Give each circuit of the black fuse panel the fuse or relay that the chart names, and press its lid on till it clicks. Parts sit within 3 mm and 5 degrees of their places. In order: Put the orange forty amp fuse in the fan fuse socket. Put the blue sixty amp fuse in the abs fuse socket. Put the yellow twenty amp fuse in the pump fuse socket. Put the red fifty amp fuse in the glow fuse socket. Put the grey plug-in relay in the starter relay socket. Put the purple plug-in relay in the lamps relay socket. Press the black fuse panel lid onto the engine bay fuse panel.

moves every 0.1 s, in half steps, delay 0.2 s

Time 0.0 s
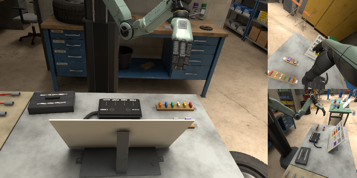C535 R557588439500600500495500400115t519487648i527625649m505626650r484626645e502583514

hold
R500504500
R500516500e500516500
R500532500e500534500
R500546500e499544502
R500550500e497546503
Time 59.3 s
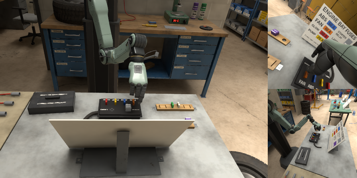C535 R520639436499600500505500400025t520526649i520588650m508552590r487549579e473628526

R603498473498498499500
R605500474
R605500474
R603500473499498497500
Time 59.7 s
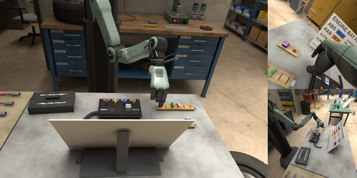C535 R543639431499600501506501400025t520526649i520588650m508552590r487549579e486620518

R596504475
R589508477
R573520479
R554534485
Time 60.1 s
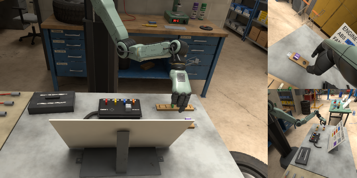C535 R566640425499600501507501400025t520526649i520587650m508552590r487549579e500607511

R529538491
R510532497
R500520500
hold
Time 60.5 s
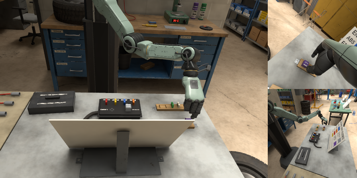C535 R578646422499600501507501400025t520526649i520587650m508552590r487549579e508598508

hold
hold
hold
hold
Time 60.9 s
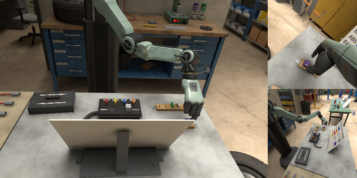C535 R578648422500600500507500400025t520526649i520587650m508552590r487549579e508599508

R500516500
R500532500
R500536500
R501530498
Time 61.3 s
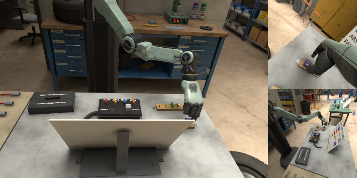C535 R578651422500600500507500400025t520526649i520587650m508552590r487549579e507599508

R498522499
R498514499
R500508500
hold
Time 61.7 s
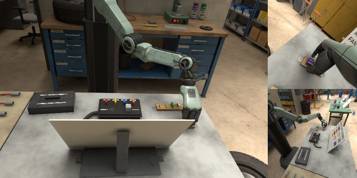C535 R578657421500600500507500400025t520526649i520587650m508552590r487549579e507599508

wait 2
Rt500503500i500496500
Rt500504500i500495500
Rt500504500i501495500
Rt500504500i501494500
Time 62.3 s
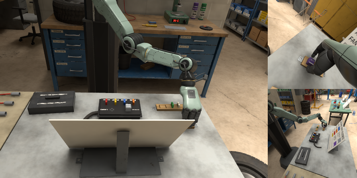C535 R578658421500600500507500400024t520526649i520587650m508552590r487549579e507600508

Rt500504500i501494500
Rt500504500i500495500
Rt500504500i500495500
Rt500501500i500499500
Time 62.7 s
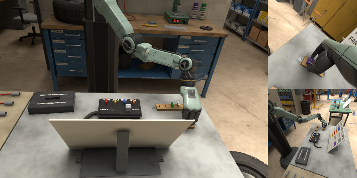C535 R578658421500600500507500400015t520531649i521579650m508552590r487549579e507600508

Rt500507498i501492498m500500499r500500499
Rt501514496i502485495m500500496r500500496
Rt501520494i503480493
Rm500500496r500500496
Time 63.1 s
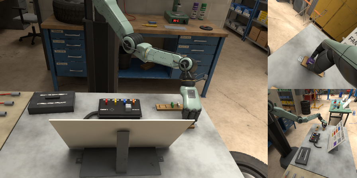C535 R578658421500600500507500400012t520534649i521577650m508552589r487549579e507600508

R500488500t502520495i503481494m500500496r500500497
R500468500m500500496r500500497
R497446501t502520494m500500496r500501497
R493428502
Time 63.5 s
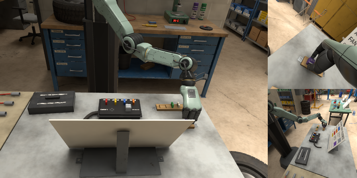C535 R578656421500600500507500400010t519535648i521576650m508552584r487549574e507600508

R476422502m500500496r500501497
R452428504
R427448508i503480493m500500497r500501497
R407472509m500501498
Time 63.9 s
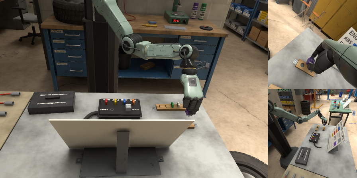C535 R575640422501600500507500400010t519535648i521576650m508553579r487550570e506601508

R396490512
R392500510501502503500
R392502510
R392502510
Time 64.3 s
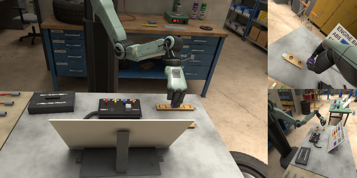C535 R555634424501600499507499400011t519535648i521576650m508553576r487551568e495611511

R393502513
R392502512
R392502510
R392502510502502501500
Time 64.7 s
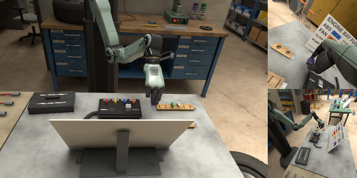C535 R531635427501600499506499400011t519535648i521576650m508554576r487551568e482620516

R394502511
R393502513501502503500
R393504513
R400510511
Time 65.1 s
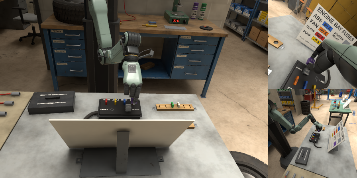C535 R508635429501600499505499400011t519535648i521576650m508554576r487551568e470627520

R414520508
R440534506
R467538503
R487532502
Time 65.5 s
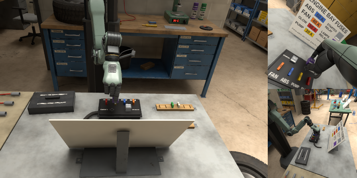C535 R488638431500600500505500400011t519535648i521576650m508554576r487551568e460631526

R497520501
hold
R500502500
hold
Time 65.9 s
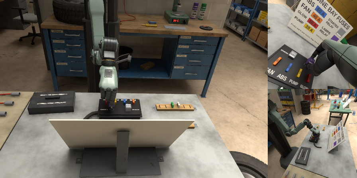C535 R485644432500600500505500400011t519535648i521576650m508554576r487551568e457633531

hold
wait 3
R501512503
R503526503
R503524503
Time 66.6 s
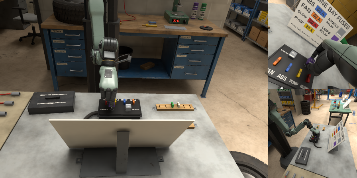C535 R485644432500600500505500400011t519535648i521576650m508554576r487551568e457633531

R502512501
R500510500
R500510500t503519495m500501499r500501499
R500508500
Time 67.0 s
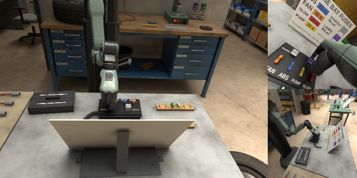C535 R485648432500600500505500400011t519535648i521576650m508554576r487551568e456634533

R500506500
hold
hold
R500510500
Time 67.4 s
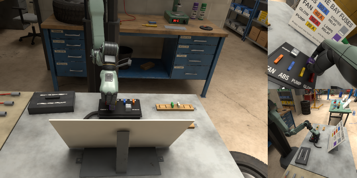C535 R485649432500600500505500400011t520535648i521575650m508555576r487552567e456634534

R500514500
R500514500
hold
hold
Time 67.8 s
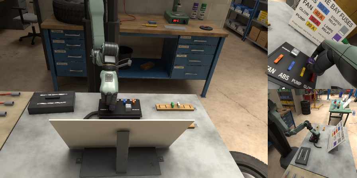C535 R485650432500600500505500400011t520534648i521575650m508555576r487552567e456634534

R500508500t502515496i502486496
R500506500t501505499i501495499
R500504500t500499500i500501500
R500498500
R499478502
R498460506t500499500i500501500
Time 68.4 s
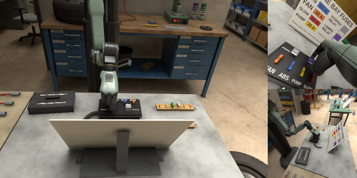C535 R485650432500600500505500400013t520533649i521576650m508555576r487552567e456634534

R499468527t500497500i499502500
R498488548t500494500i499507500m500498503r500498504
R497508537t500494500i499508500m500500505r500497507
R497522514m500498509r500497508
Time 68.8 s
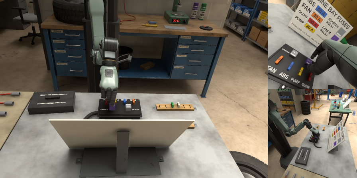C535 R485644435500600500505500400016t519532649i521578650m508555576r487552567e457634533

R500528500m500499509r500499507
R498532499m499499508r500500505
R497538501i500502501m499500503r500500504
R497542503m500501502
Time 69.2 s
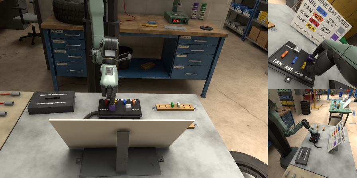C535 R485646439500600498505498400023t519526649i520585649m508552585r487548576e455635539

R497542503i499504501
hold
Ri499506502m500500501
Ri499507502
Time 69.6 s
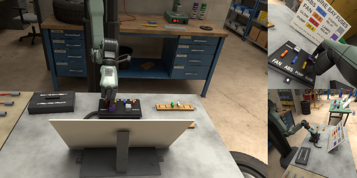C535 R484647439501600496505496400023t519526649i520583649m508552588r487548580e454636541

R502530501
R500510500i499508502
R499486497i499509502
R485468495
R475458499i500499500
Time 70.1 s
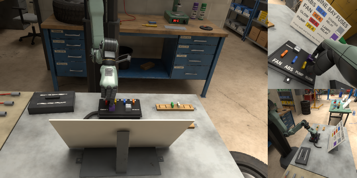C535 R484647440501600497505497400024t519526649i520585650m508552589r487548580e455636540

R480472503i500496499
R493490502i500495499
hold
hold
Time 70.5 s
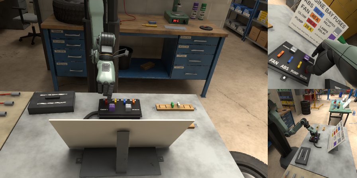C535 R481640439500600499505499400026t519526649i519590651m508552589r487548580e455635536

R500500500i500499500
hold
R497498501
hold
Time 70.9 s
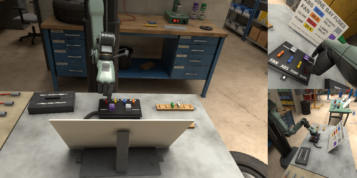C535 R481640439500600500505500400025t519526649i519587650m508552589r487548580e455634535

R500500500
hold
hold
Rt500499500i500502500m500500501
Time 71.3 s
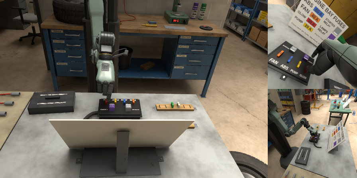C535 R481640439500600500505500400025t519526649i519587650m508552589r487548580e455634535

Rt500491502i501511502m499501512
Rt500477502i505524502m498511537
Rt500469500i509531499m497543554
Rt500472497i507522498m500563544
Ri506514497m502558520
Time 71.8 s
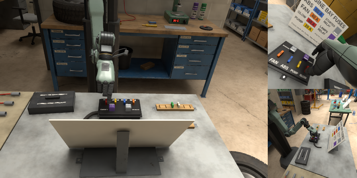C535 R481640439500600500505500400053t519510651i522606652m507557617r487548580e455634535

Rm503531503
Rm501514499
Ri501503499
R491498501t501503501i501498500m500495500
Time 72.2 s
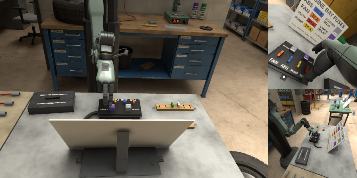C535 R481640439500600500505500400115t519488648i530622650m508622650r487548580e455634535

R473494503t500506501i501494500m500489500
R454492505t500509501i500492499m500487500
R434494506t500510500i500493498m500489500
R418496509500498500500t500510500i500494499m500490500
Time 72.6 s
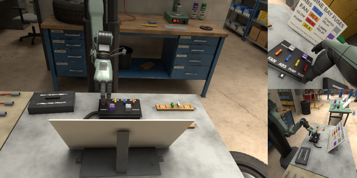C535 R477639440500600500505500400105t519492649i531616651m508617650r487548580e454635536

R407496511500494500500t500511500i500492500m500490500
R403496510502494501500t500511500i500490500m500489500
R403496510502494501500t500511500i500489500m500489500
R404496508500494500500t500510500i500490500m500489500
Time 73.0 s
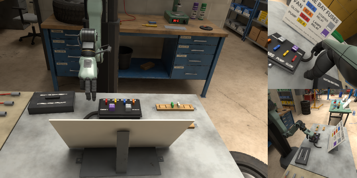C535 R458638442500600500508500400080t519506649i530606650m508603650r487548580e449635538

R403496510499494502500t500510500i500490500m500489500
R403496510501494503500t500510500i500490500m500489500
R403496510502494501500t500509500i500489500m500489500
R404498508500494500500t500510500i500489500m500496500
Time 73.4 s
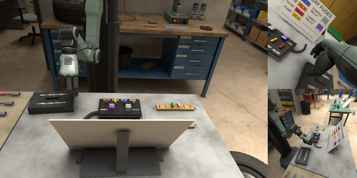C535 R436637444500600500513500401053t519519649i530593650m508589650r487548580e443635538

R405502511499494502500t500510500i500495500m500496500
R416510508t500504500i500496500
R436522507t500503500m500498500
R463528504t500504499i500496500m500498500r500500499
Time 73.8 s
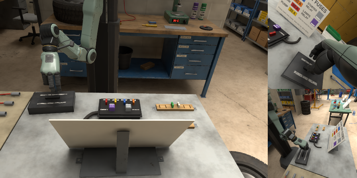C535 R415637446500600499518499402032t519530649i530582650m508581650r487548580e435634535

R487528502t500502500i500499500m501500500r500500501
R498520499m500501500r500500501
R502508501m500501500
hold
